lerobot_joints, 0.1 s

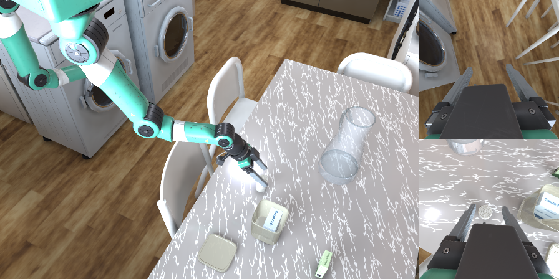R joints 57 19 69 0 -52 0, 275 -627 93, 32 -50 -80, -84 -54 0, 62. L joints 0 -7 81 0 -45 0, 329 200 -11, 48 0 -88, 0 -100 0, 80. Torso joints 378. Base. Camera -426 -930 1115, 52 41 -75, 62 -79 0
{"right_j1.pos": 57.3, "right_j2.pos": 19.0, "right_j3.pos": 69.4, "right_j4.pos": 0.1, "right_j5.pos": -51.9, "right_j6.pos": -0.2, "right_grip.pos": 77, "left_j1.pos": 0.0, "left_j2.pos": -7.0, "left_j3.pos": 80.8, "left_j4.pos": 0.0, "left_j5.pos": -45.2, "left_j6.pos": 0.0, "left_grip.pos": 100, "t1.pos": 378.5, "forward.pos": 0.0, "left.pos": 0.0, "turn_left.pos": 0.0}

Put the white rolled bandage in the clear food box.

{"right_j1.pos": 56.4, "right_j2.pos": 25.0, "right_j3.pos": 59.0, "right_j4.pos": -0.1, "right_j5.pos": -53.2, "right_j6.pos": 0.1, "right_grip.pos": 77, "left_j1.pos": -0.1, "left_j2.pos": -6.9, "left_j3.pos": 80.7, "left_j4.pos": 0.0, "left_j5.pos": -45.1, "left_j6.pos": 0.1, "left_grip.pos": 100, "t1.pos": 378.5, "forward.pos": 0.1, "left.pos": 0.2, "turn_left.pos": 0.0}
